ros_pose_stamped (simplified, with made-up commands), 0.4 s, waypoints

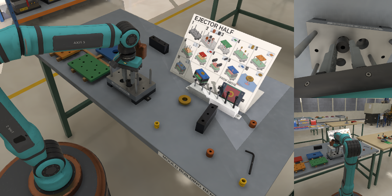R 494 -66 82, 0 0 -100, -46 89 0, 26. Base. Camera 14 -788 793, 46 56 -69, 78 -62 1
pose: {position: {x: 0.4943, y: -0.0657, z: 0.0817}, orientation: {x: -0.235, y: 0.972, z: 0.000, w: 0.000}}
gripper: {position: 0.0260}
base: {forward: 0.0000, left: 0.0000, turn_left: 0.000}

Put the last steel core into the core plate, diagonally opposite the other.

pose: {position: {x: 0.4946, y: -0.0650, z: 0.0675}, orientation: {x: -0.235, y: 0.972, z: 0.000, w: 0.001}}
gripper: {position: 0.0004}
